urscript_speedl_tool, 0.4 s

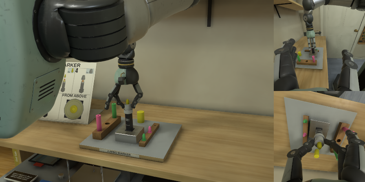R -46 357 990, 0 100 -1, -99 0 11, 21, tips 0 -20 144, 23 78 145, 0 18 146, -23 85 142. L -365 209 996, 96 7 -26, -27 13 -95, 126, tips 0 76 145, 23 -74 147, 0 -74 147, -23 -74 147. Camera 519, -1 29 96, 100 3 0

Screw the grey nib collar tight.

speedl(in_tool([-0.003, -0.002, 0.001, 0.01, 0.00, 2.02]), a=5) # right
rq_move(243) # right
set_thumb([0.000, 0.000, 0.000]) # right
set_index([0.000, 0.000, 0.000]) # right
set_middle([0.000, 0.000, 0.000]) # right
set_ring([0.000, 0.000, 0.000]) # right
speedl(in_tool([0.000, 0.000, 0.000, 0.00, 0.00, 0.00]), a=5) # left
rq_move(0) # left
set_thumb([0.000, 0.000, 0.000]) # left
set_index([0.000, 0.000, 0.000]) # left
set_middle([0.000, 0.000, 0.000]) # left
set_ring([0.000, 0.000, 0.000]) # left
